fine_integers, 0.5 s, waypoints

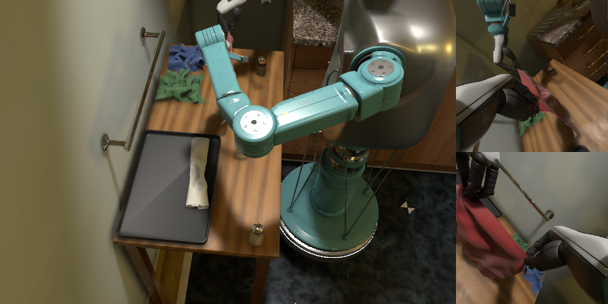R 478 -153 268, 0 0 -100, 97 26 0, 0, tips 16 45 124, 23 51 126, 3 43 124. L 461 47 267, 0 -1 -100, -8 100 -1, 0, tips 15 -45 123, 22 -57 126, 4 -56 125. Base. Camera 283 951 1107, 10 -58 -81, -98 -18 0
47843,-15318,26771,19121,24903,-26,0,1559,4525,12385,2346,5141,12607,337,4309,12361,46089,4703,26726,-1251,31388,-129,0,1497,-4547,12250,2162,-5698,12560,434,-5553,12534,0,0,0

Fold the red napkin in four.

48987,-14845,25277,19125,24927,-42,0,1770,6924,11226,1844,3146,11679,495,3898,12020,47347,5049,23565,-1379,31391,17,0,1852,-6499,11274,1988,-3926,11773,431,-4734,12148,-4,-1,0
